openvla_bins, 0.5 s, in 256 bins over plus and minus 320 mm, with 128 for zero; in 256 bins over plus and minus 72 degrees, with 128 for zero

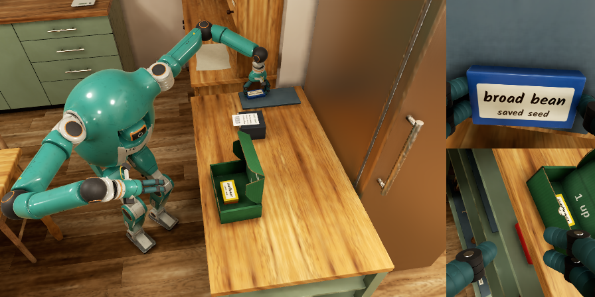R -228 136 1125, 58 8 81, 80 -27 -54, 40, tips 0 -30 145, 12 28 147, -12 28 147. L 170 -290 1721, 0 61 79, -97 21 -16, 90, tips 0 57 146, 12 -50 147, -12 -50 147. Base. Camera 1898, -3 -71 -71

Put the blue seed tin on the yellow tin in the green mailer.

128 128 128 128 128 128 81 128 128 128 128 128 128 128 128 128 127 124 123 128 128 128 152 128 128 128 128 128 128 128 128 128 128 128 128
